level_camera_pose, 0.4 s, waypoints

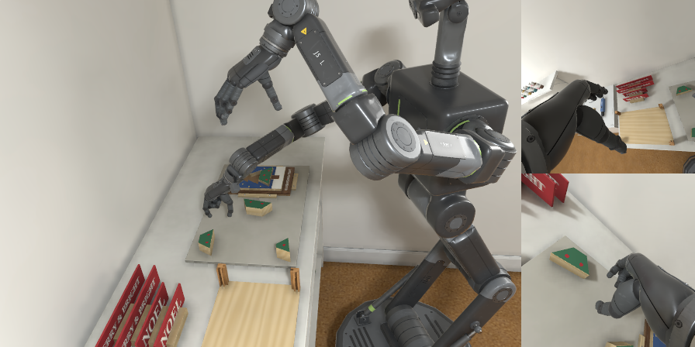R -227 958 1182, 1 100 0, -100 1 7, 33, tips 15 13 124, 15 80 126, 6 43 74, -10 40 66, -22 39 60. L -60 420 855, 0 100 0, 98 0 20, 96, tips 15 12 123, 21 -106 124, 4 -106 125, -13 -107 122, -28 -104 102. Base. Camera 1040, -5 56 83, 100 9 0
R443739545501600500400501507033t500500500i500500500m500500500r500500500l500500500 L485605464500600500598500520096t500500500i500500500m500500500r500500500l500500500 B500500500

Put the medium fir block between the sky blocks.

R432739525500600500400500504033i500499500r500499499l501500500
